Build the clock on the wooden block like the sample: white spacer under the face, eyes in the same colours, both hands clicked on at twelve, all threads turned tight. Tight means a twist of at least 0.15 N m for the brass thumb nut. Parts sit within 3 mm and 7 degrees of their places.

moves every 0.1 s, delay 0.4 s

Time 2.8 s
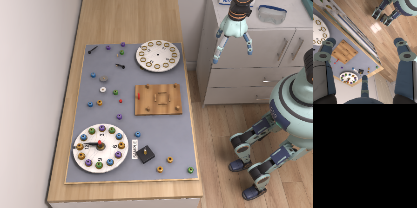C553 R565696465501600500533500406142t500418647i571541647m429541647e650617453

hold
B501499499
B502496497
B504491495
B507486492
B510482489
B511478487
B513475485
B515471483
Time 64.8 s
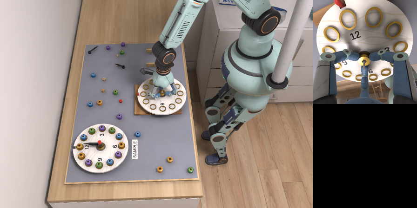C553 R505764465500600500573500569026t500477631i519510631m483509632e548630489

R500499500500459500500i501501501
R500500501500450500500
R500500501500447500500
R500499500500446500500
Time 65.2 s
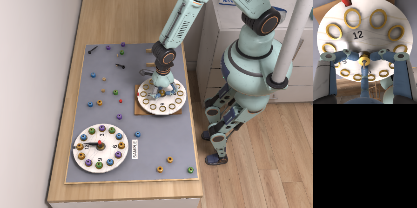C553 R505764465500600500562500578029t500477632i519511632m481511632e548630489

R500499500500446500500
R500499500500445500500
R500499500500445500500
R500499500500445500500
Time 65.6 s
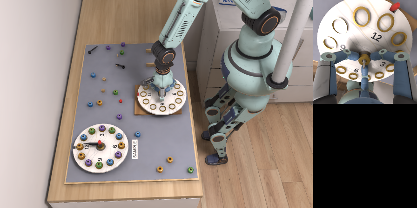C553 R505764465501600500492500600030t500477632i520511633m480511632e548630489

R500500500500446500500
R500500500500446500500
R500500500500445500500
R500500500500445500500
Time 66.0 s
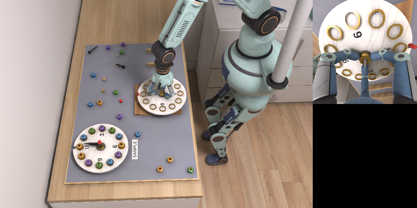C553 R505763465501600500421500562030t500477632i520511633m480511632e548630489

R500500500500446500500
R500500500500445500500
R500500500500445500500
R500500500500446500500
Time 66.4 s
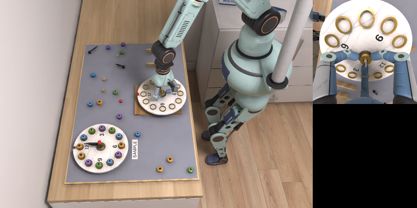C553 R505763465501600501401501485030t500477632i520511633m480511632e548629489

R500500500500446500500
R500500500500446500500
R500500500500446500500
R500500500500445500500
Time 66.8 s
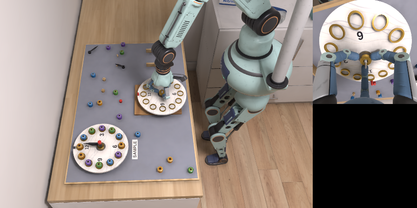C553 R505763465500600501445501417030t500477632i520511633m480511632e548629489

R500500500500445500500
R500500500500445500500
R500500500500446500500
R500500500500445500500
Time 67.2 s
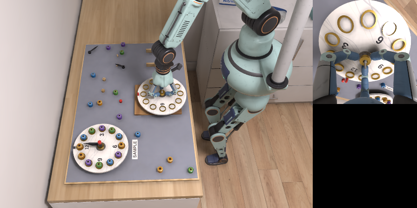C553 R505763465500600500523500403030t500477632i520511633m480511633e548629489

R500500500500446501500
R500500500500447501500
R500500500500458500500
R500500500500470500500
